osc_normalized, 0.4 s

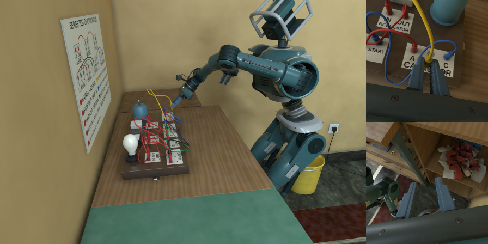R 189 -517 82, 57 41 -71, 59 -81 1, 28. L 568 -69 103, 70 1 -71, 0 -100 -1, 11. Base. Camera 646 1357 595, -8 -92 -38, -99 11 -5

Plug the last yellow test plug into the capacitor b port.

[0.000, 0.000, 0.000, 0.000, 0.000, 0.000, 0.49, 0.036, -0.078, -0.087, -0.017, -0.112, -0.002, 1.00, 0.000, 0.000, 0.000]
